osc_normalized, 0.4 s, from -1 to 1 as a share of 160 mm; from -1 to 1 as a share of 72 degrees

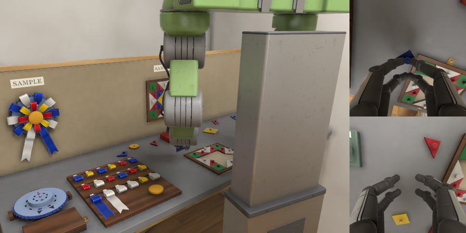R 445 -346 944, 1 0 -100, -45 89 0, 32, tips 18 -24 146, 18 24 146, -18 24 146, -18 -24 146. L 409 32 931, 0 2 -100, 54 -84 -1, 8, tips 18 11 146, 18 -13 146, -18 -5 145, -18 6 145. Base. Camera -634 553 1452, 86 -40 -31, -41 -91 0

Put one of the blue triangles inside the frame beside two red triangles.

[-0.019, -0.019, -0.002, -0.003, 0.001, 0.005, 0.50, 0.000, 0.000, 0.000, 0.000, 0.000, 0.000, 0.000, 0.000, 0.000, 0.000, 0.000, 0.000, -0.102, -0.582, -0.056, -0.001, 0.006, -0.494, 1.00, 0.000, 0.000, 0.000, 0.000, 0.000, 0.000, 0.000, 0.000, 0.000, 0.000, 0.000, 0.000, 0.000, 0.000, 0.000]
